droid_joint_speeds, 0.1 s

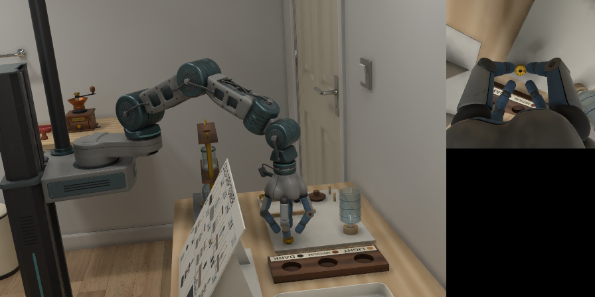R joints 22 25 59 66 0 55 -24, 553 -427 57, 0 0 -100, 92 -39 0, 38, tips 0 -28 158, 28 0 157, 0 28 157, -28 0 157. Torso joints 578. Base. Camera 177 -1686 692, 16 94 -29, 98 -20 -8

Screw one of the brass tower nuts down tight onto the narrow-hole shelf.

[0.00, -0.01, 0.05, -0.02, 0.00, -0.04, 0.01, 0.77, 0.000, 0.000, 0.000, 0.000, 0.000, 0.000, 0.000, 0.000, 0.000, 0.000, 0.000, 0.000, 0.000, 0.000, 0.000, 0.00]
